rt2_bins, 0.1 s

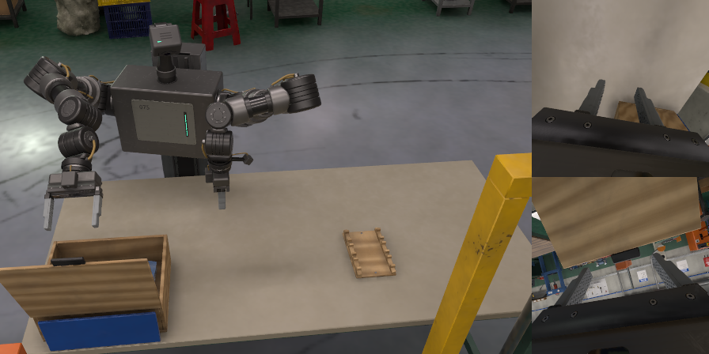R 781 -20 427, 87 18 -47, -17 98 6, 99. L 421 255 222, 2 0 -100, 97 23 2, 49. Base. Camera 1569 519 1259, -77 -9 -63, -12 99 1

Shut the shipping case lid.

0 130 130 131 125 126 131 26 125 130 128 128 128 128 141 128 128 128
